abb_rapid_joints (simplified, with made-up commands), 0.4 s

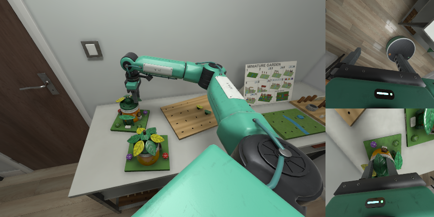R joints 87 45 -82 90 -92 96 -2, 646 -272 175, 0 0 -100, -73 69 0, 40. L joints 31 114 -19 121 115 -92 21, 359 503 314, 0 0 -100, 0 -100 0, 110. Torso joints 599. Base. Head -38 42. Camera 120 -51 597, 58 -46 -67, -61 -79 0
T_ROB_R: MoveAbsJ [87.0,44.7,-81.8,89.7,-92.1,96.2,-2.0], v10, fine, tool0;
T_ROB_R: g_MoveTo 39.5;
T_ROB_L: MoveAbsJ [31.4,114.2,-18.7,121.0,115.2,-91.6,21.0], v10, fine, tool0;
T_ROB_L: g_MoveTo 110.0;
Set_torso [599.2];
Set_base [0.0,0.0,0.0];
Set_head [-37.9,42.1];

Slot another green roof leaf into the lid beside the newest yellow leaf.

T_ROB_R: MoveAbsJ [87.0,45.0,-81.8,89.9,-92.2,96.1,-2.1], v10, fine, tool0;
T_ROB_R: g_MoveTo 29.5;
